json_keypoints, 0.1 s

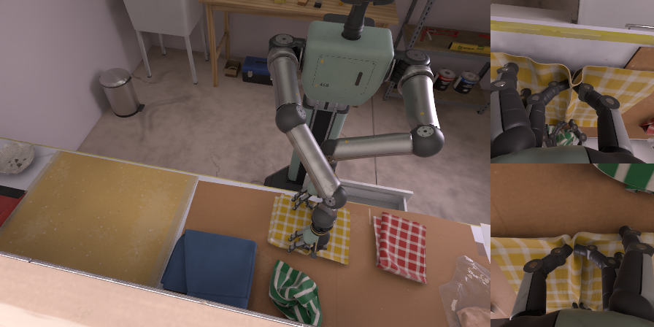R 654 -2 870, 7 -1 -100, 0 -100 1, 0, tips 0 -8 143, 23 77 145, 0 9 142, -23 79 145. L 472 -4 868, 27 0 -96, 0 100 0, 0, tips 0 8 144, 23 -85 141, 0 -9 145, -23 -77 145. Base. Camera 1144 -155 1979, -60 -12 -79, -21 98 1
{"right": {"points": [646.0, -1.4, 989.9, 654.2, 7.8, 870.1, 654.2, -12.2, 870.2], "thumb": [0.0, -7.9, 142.5], "index": [23.0, 77.3, 145.2], "middle": [0.0, 9.1, 141.9], "ring": [-23.0, 78.7, 144.7]}, "left": {"points": [439.7, -3.7, 983.9, 472.3, 6.0, 868.4, 472.3, -14.0, 868.5], "thumb": [0.0, 8.5, 144.3], "index": [23.0, -85.5, 141.4], "middle": [0.0, -9.1, 145.4], "ring": [-23.0, -77.4, 145.4]}, "base": [0.0, 0.0, 0.000]}

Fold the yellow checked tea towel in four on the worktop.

{"right": {"points": [646.9, -2.7, 992.6, 654.9, 6.4, 872.8, 654.8, -13.6, 873.0], "thumb": [0.0, 11.0, 132.4], "index": [23.0, 78.0, 145.3], "middle": [0.0, -13.9, 130.4], "ring": [-23.0, 77.7, 144.5]}, "left": {"points": [440.2, -4.5, 988.0, 472.6, 6.4, 872.6, 472.6, -13.6, 872.4], "thumb": [0.0, -13.7, 130.9], "index": [23.0, -79.6, 144.3], "middle": [0.0, 23.5, 124.9], "ring": [-23.0, -77.3, 145.4]}, "base": [0.2, 0.0, 0.000]}
